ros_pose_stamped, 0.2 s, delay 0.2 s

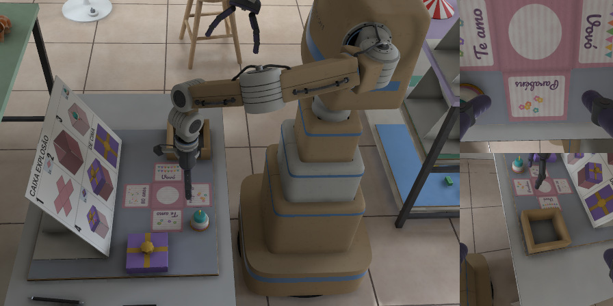R 335 -39 300, 33 66 -68, 94 -27 20, 126, tips 0 -74 146, 0 74 147. L 468 306 74, -1 0 -100, 2 -100 0, 87, tips 0 52 146, 0 -52 147. Base. Camera 457 1239 1203, -7 -67 -73, -100 6 5
right_pose: {position: {x: 0.3353, y: -0.0390, z: 0.3003}, orientation: {x: -0.706, y: -0.584, z: -0.368, w: 0.160}}
right_gripper: {position: 0.1261}
right_thumb: {thumb_x: 0.0000, thumb_y: -0.0744, thumb_z: 0.1461}
right_index: {index_x: 0.0000, index_y: 0.0736, index_z: 0.1467}
left_pose: {position: {x: 0.4681, y: 0.3057, z: 0.0744}, orientation: {x: -1.000, y: -0.008, z: 0.006, w: 0.001}}
left_gripper: {position: 0.0868}
left_thumb: {thumb_x: 0.0000, thumb_y: 0.0518, thumb_z: 0.1461}
left_index: {index_x: 0.0000, index_y: -0.0516, index_z: 0.1466}
base: {forward: 0.0000, left: 0.0000, turn_left: 0.000}

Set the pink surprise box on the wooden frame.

right_pose: {position: {x: 0.3351, y: -0.0386, z: 0.3000}, orientation: {x: -0.706, y: -0.584, z: -0.368, w: 0.160}}
left_pose: {position: {x: 0.4680, y: 0.3064, z: 0.0320}, orientation: {x: -1.000, y: 0.000, z: 0.000, w: -0.001}}
left_gripper: {position: 0.0863}
left_thumb: {thumb_x: 0.0000, thumb_y: 0.0519, thumb_z: 0.1460}
left_index: {index_x: 0.0000, index_y: -0.0515, index_z: 0.1461}
base: {forward: 0.0000, left: -0.0002, turn_left: 0.000}
